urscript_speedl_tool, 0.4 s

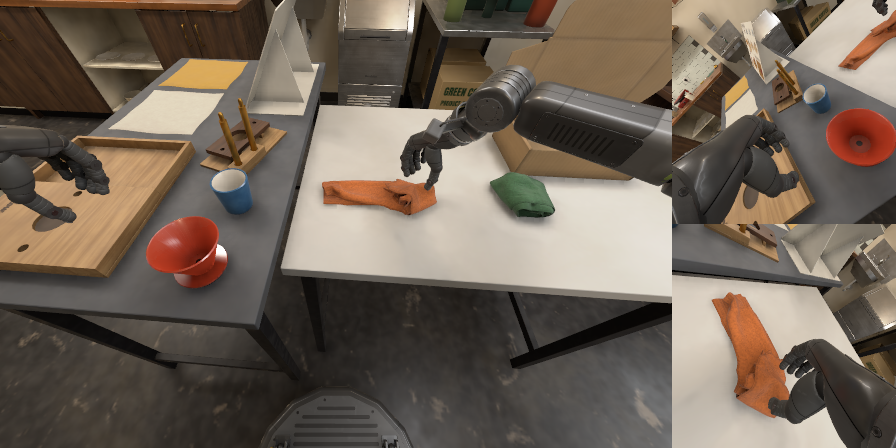R 185 382 439, 6 99 -9, -49 11 86, 46, tips 15 16 124, 21 77 125, 4 78 125, -13 78 122, -28 80 109. L -360 261 253, 0 100 0, -21 0 -98, 39, tips 15 -20 124, 21 -74 125, 4 -73 126, -13 -74 122, -27 -76 109. Base. Head 0 43. Camera 424, 0 78 62, 100 0 0

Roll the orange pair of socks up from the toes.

speedl(in_tool([-0.011, -0.091, 0.012, -0.59, 0.01, 0.12]), a=5) # right
rq_move(128) # right
set_thumb([0.000, 0.000, 0.000]) # right
set_index([0.000, 0.000, 0.000]) # right
set_middle([0.000, 0.000, 0.000]) # right
set_ring([0.000, 0.000, 0.000]) # right
set_little([0.000, 0.000, 0.000]) # right
speedl(in_tool([0.002, 0.001, -0.001, 0.00, 0.00, 0.00]), a=5) # left
rq_move(153) # left
set_thumb([0.000, 0.000, 0.000]) # left
set_index([0.000, 0.000, 0.000]) # left
set_middle([0.000, 0.000, 0.000]) # left
set_ring([0.000, 0.000, 0.000]) # left
set_little([0.000, 0.000, 0.000]) # left
set_base([0.000, 0.000, 0.000])
set_head([0.00, 0.00])
